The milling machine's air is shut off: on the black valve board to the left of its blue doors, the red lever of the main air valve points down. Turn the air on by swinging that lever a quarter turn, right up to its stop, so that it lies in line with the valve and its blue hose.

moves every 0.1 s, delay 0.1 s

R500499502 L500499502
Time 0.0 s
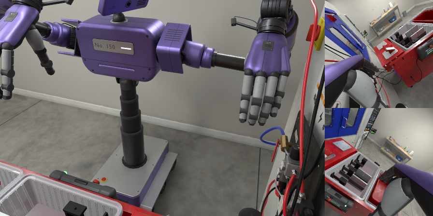C530 R384586448500600500463500407168t526482716i537682718m507683719r478684713l451681680e306548555 L577607441500600500537500593168t526519716i537318718m507317719r478316713l451319680e641616545

Lt512493502i501494498m500498500
L501499501t564454501i503474488m500484498r499493498l499499499
Lt600402476i506449470m500460492r498479493l495492495
Lt584361441i508443458m500441479r494449475l489482487
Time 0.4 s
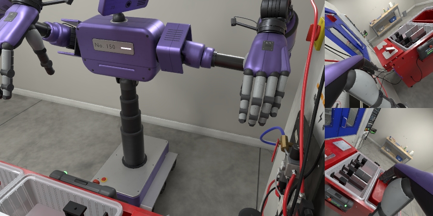C530 R384586448500600500463500407168t526482716i537682718m507683719r478684713l451681680e306548556 L577607441500600500537500593161t573491720i539302712m507305718r478311711l451321681e641616545

Lt512355419i506462468m501439465r493450471l483468473
Lt466399440m501468477r494461470l484472474
Lt468456474i502492491m501483485r497484486l490484483
L500499502t486492497i499496496m500496497
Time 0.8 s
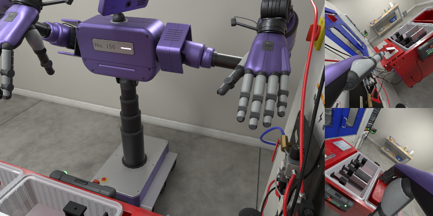C530 R384586448500600500463500407168t526482716i537682718m507683719r478684713l451681680e306548556 L577607441500600500536500593050t609325633i545258681m508240686r470253677l433290656e641617545

Lt497516513i489535526m498533521r501520517l499501500
Lt488539521i483597546m499628532r504592537l504540522
Lt470562518i487640535m502674471r510658496l518609512
Lt448573498i497614508m504631420r511644425l527632460
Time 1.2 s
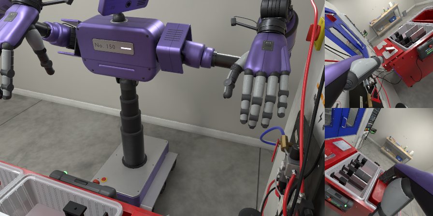C530 R384586448500600500463500407168t526482716i537682718m507683719r478684713l451681680e306548556 L577607442501600501537499593000t593351653i530327720m506332719r472318710l435319677e641616545

Lt452559486i503560494m504552428r508574413l520586426
Lt471532489i501518496r503515451l513525441
Lt489511492i501508498m500501496r501502488l504501477
Lt495504497i500503499m500500493r500500492l501499493
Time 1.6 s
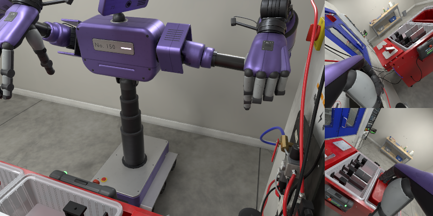C530 R384586448500600500463500407168t526482716i537682718m507683719r478684713l451681680e306548556 L577607442501600500537499593000t541419643i529412719m511424636r483430622l461433609e641616545

L498502500498500499500t497503498i501503499
L495506499494501498500t497502499i500502500r500499496
L491511497490502496500i500501500
L489516495487503494500
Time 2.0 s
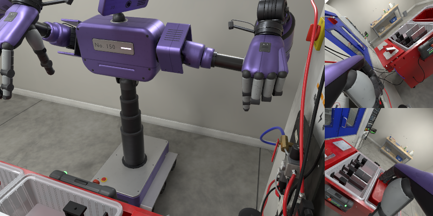C530 R384586448500600500463500407168t526482716i537682718m507683719r478684713l451681680e306548556 L575610440504600493538505592000t537423641i530419717m511424630r483430616l461432605e641620547

L489521492485503493500
L490525488484503493500
L492527486483503493500
L494527484482503494500
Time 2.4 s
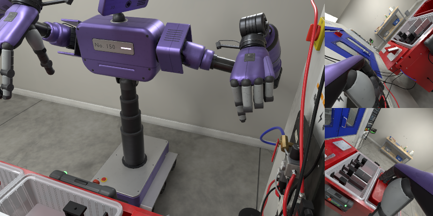C530 R384586448500600500463500407168t526482716i537682718m507683719r478684713l451681680e306548555 L572619434514595474542518589000t537423641i530418717m511424630r483430616l461432605e642628552

L496527484482503495500e499527524
L498528483482503495500
L499527483483503494500
L499526484483503494500
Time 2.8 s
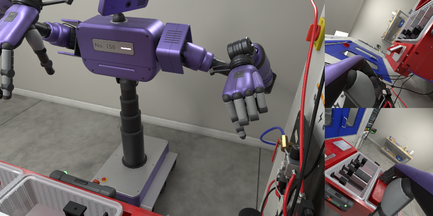C530 R384586448500600500463500407168t526482716i537682718m507683719r478684713l451681680e306548555 L571631423524583449547536580000t537423641i530418717m511424630r483430616l461432605e641645566

L500524486483503494500
L501522488483502494500
L501520490484502494500
L501520492484502493500e490525517
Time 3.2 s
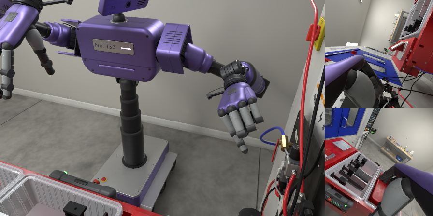C530 R384586448500600500463500407168t526482716i537682718m507683719r478684713l451681680e306548556 L571640415531566432553548570000t537423641i530418717m511424630r483430616l461432605e637658576

L501518494485502492500e487527514
L501517497485501492500e483531512
L500514499486501491500e480536511
L499514501486501490500e476539511
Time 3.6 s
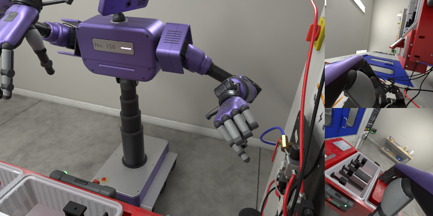C530 R384586448500600500463500407168t526482716i537682718m507683719r478684713l451681680e306548556 L572646412538546420560554560000t537423641i530418717m511424630r483430616l461432605e630672587

L499511503486501490500e471541511
L499510506487500489500e467542511
L497508510487499489500e462543512
L496507512487499488500e458543512
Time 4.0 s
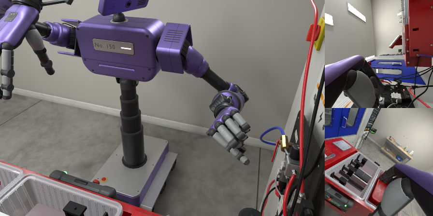C530 R384586448500600500463500407168t526482716i537682718m507683719r478684713l451681680e306548555 L572648413545525414567554551000t537423641i530418717m511424630r483430616l461432605e620686594

L495506514488498487500
L495506516489498487500
L494503517489497488500
L494502518490497489500
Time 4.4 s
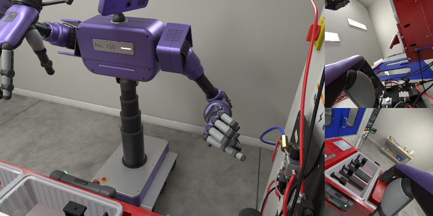C530 R384586448500600500463500407168t526482716i537682718m507683719r478684713l451681680e306548555 L569649420550497414576548543000t537423641i530418717m511424630r483430616l461432605e593708608

L494501516491497491500
L496501513494497493500
L498500508496498496500
hold
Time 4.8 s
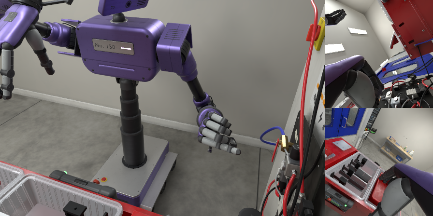C530 R384586448500600500463500407168t526482716i537682718m507683719r478684713l451681680e306548555 L567648426552481417580544541000t537423641i530418717m511424630r483430616l461432605e574717614

hold
hold
L501500501
hold
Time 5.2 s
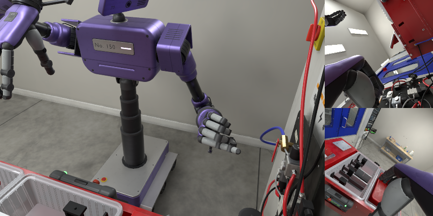C530 R384586448500600500463500407168t526482716i537682718m507683719r478684713l451681680e306548556 L567648426552482417580544541000t537423641i530418717m511424630r483430616l461432605e574717614

hold
L501500502
L501499503
hold
hold
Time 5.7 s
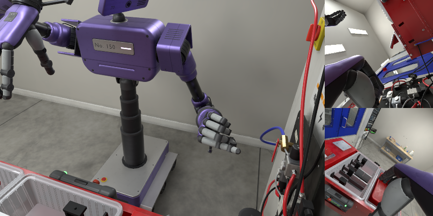C530 R384586448500600500463500407168t526482716i537682718m507683719r478684713l451681680e306548555 L567648426552482417580544541000t537423641i530418717m511424630r483430616l461432605e574717615

hold
L511502498500500499500
L522504496
L534507493
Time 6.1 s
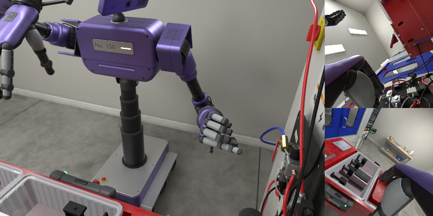C530 R383586448500600500463500407168t526482716i537682718m507683719r478684713l451681680e306548555 L570649425552482417580543541000t537423641i530418717m511424630r483430616l461432605e574717615

L539507492500500500500
L540507491
L539506491
L535504492
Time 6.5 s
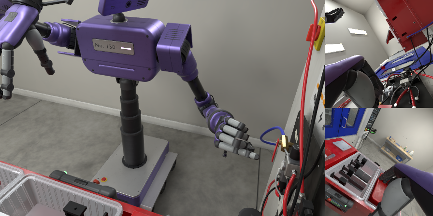C530 R384586448500600500463500407168t526482716i537682718m507683719r478684713l451681680e306548556 L586652421551481416581543540000t537423641i530418717m511424630r483430616l461432605e579715614

L531502493
L524501495
L519500498
L514499503501498500500
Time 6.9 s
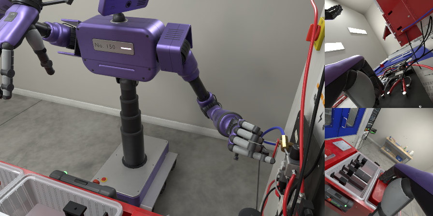C530 R384586448500600500463500407168t526482716i537682718m507683719r478684713l451681680e306548556 L598653418551481416581543540000t537423641i530418717m511424630r483430616l461432605e584713611

L510500508
L507500512
L507501515
L508500517
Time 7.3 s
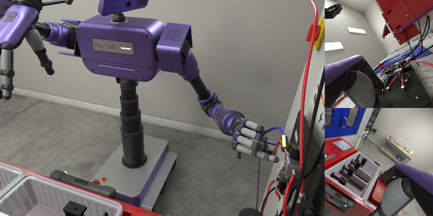C530 R384587448500600500463500407168t526482716i537682718m507683719r478684713l451681680e306548555 L602654421552482416581543541000t537423641i530415718m511424630r483430616l461432605e586711613

L509499519
L509497520i500503499
L510496521
L509492521
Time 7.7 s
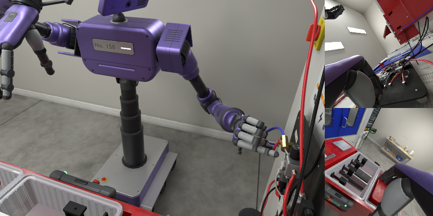C530 R384587448500600500463500407168t526482716i537682718m507683719r478684713l451681680e306548555 L605653428552482416581543541000t537423641i530415718m511424630r483430616l461432605e585710620

L508489521i500503499
L507486519
L506485516
L505484513i500502499
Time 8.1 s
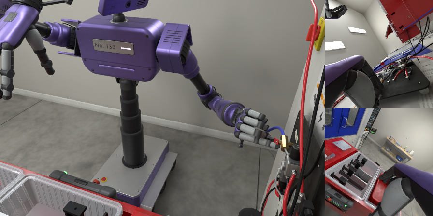C530 R384586448500600500463500407168t526482716i537682718m507683719r478684713l451681680e306548555 L608649435552483416581543541000t537423641i530416718m511424630r483430616l461432605e587706628

L504485510
L503484509
L502485507i500503499
L501489505
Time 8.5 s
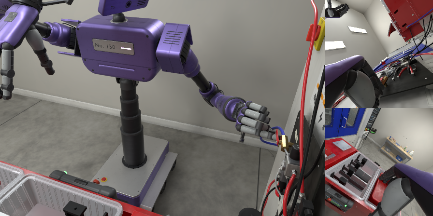C530 R384587448500600500463500407168t526482716i537682718m507683719r478684713l451681680e306548555 L609643439552483416580543542000t537423641i531420717m511424630r483430616l461432605e591702631

L501492503
L501495503i499497501
L501496503i499496502
L501496503i499495502
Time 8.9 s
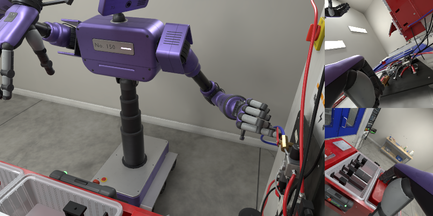C530 R384587448500600500463500407168t526482716i537682718m507683719r478684713l451681680e306548556 L610641439552483417580543542000t537423641i531423716m511424630r483430616l461432605e593700632

Li499493502
Li498490503
Li498491503
Li498492503
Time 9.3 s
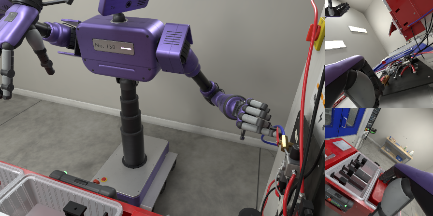C530 R384586448500600500463500407168t526482716i537682718m507683719r478684713l451681680e306548555 L610641440553483417580543542000t537424641i531422716m511424630r483430616l461432605e592701632

Li498490503
L499500502i498488504
L499506502i497487504
L496510502
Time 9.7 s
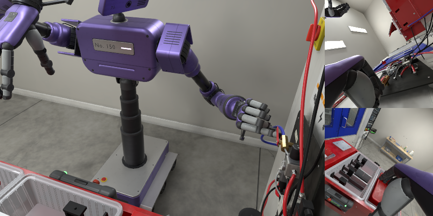C530 R384586448500600500463500407168t526482716i537682718m507683719r478684713l451681680e306548555 L609642440553482417580543542000t537423641i530415718m511424630r483430616l461432605e590702632

L493512502i498492502
L483511504i499494502
L473508506i500501500
L463504505i501504499
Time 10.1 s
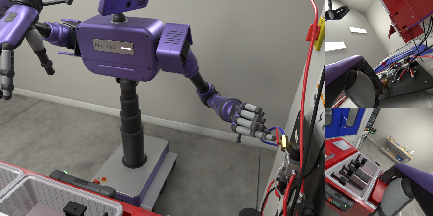C530 R384587448500600500463500407168t526482716i537682718m507683719r478684713l451681680e306548555 L604646441552481417580543541000t537423641i528406721m511424630r483430616l461432605e585705633

L456502503i501504499
L453500500i501507498
L455500497
L463500496
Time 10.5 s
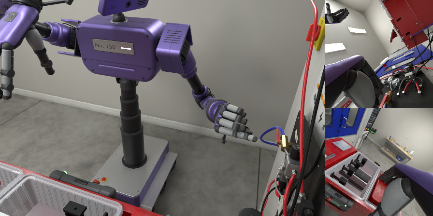C530 R384587448500600500463500407168t526482716i537682718m507683719r478684713l451681680e306548555 L585647441554482418580543543000t537423641i530413719m511424630r483430616l461432605e577709633

L473499497
L486500499
L496500500
hold
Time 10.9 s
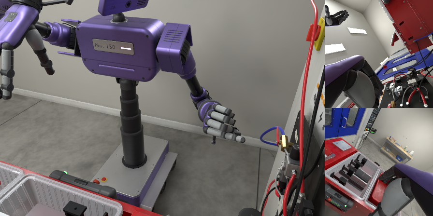C530 R384586448500600500463500407168t526482716i537682718m507683719r478684713l451681680e306548556 L575647440554482418579543543000t537423641i530416718m511424630r483430616l461432605e573713630

hold
hold
hold
Lt500499502i500496501m500500501
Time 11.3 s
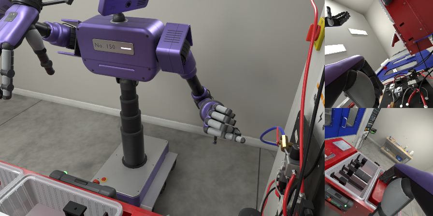C530 R384587448500600500463500407168t526482716i537682718m507683719r478684713l451681680e306548555 L575647440552482417580543541000t537423641i530416718m511424630r483430616l461432605e575711631

Lt499499522i498476506m499497513r500501507l500501501
Lt495524561i499442508m498484552r499500538l501505521
Lt491571572i502420502m496436580r496458584l499487563
Lt492588547i504438496m498411568r495411586l490432581
Lt495564513i504470495m499424530r497394549l489393550
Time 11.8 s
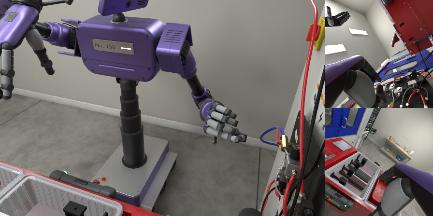C530 R384586448500600500463500407168t526482716i537682718m507683719r478684713l451681680e306548555 L576647440552482417580543541081t529470715i530344724m508383705r480410688l460430656e576711631

Lt498529497i505482496m500463505r500442511l494417511
Lt499510497m500480499r501475497l499459491
Li503492498m500488500r500488497l500483492
hold
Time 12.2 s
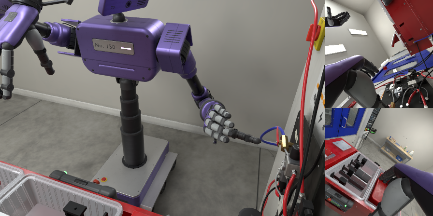C530 R384586448500600500463500407168t526482716i537682718m507683719r478684713l451681680e306548555 L575647440552482417580543541168t526517717i536320719m507324719r479327715l452330685e575711631

hold
Lr500499500
Ll500498499
hold
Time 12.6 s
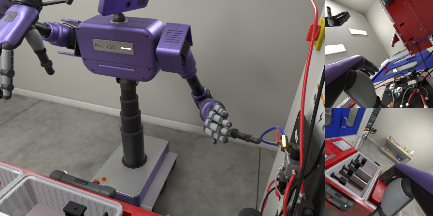C530 R384586448500600500463500407168t526482716i537682718m507683719r478684713l451681680e306548555 L575647440552482417580543541168t526519716i537317718m507317719r478316712l451321681e575711631

hold
hold
hold
hold
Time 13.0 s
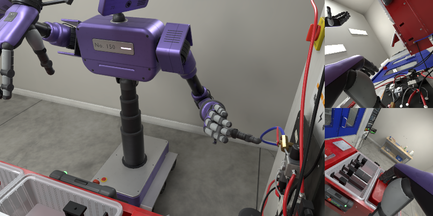C530 R384586448500600500463500407168t526482716i537682718m507683719r478684713l451681680e306548555 L575647440552482417580543541168t526519716i537317718m507317719r478316713l451319680e575711631

hold
hold
hold
hold
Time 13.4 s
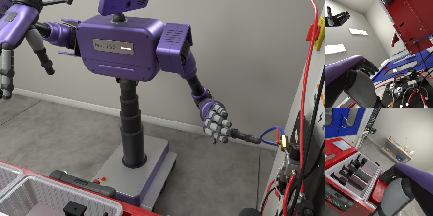C530 R384586448500600500463500407168t526482716i537682718m507683719r478684713l451681680e306548555 L575647440552482417580543541168t526519716i537317718m507317719r478316713l451319680e575711631

done
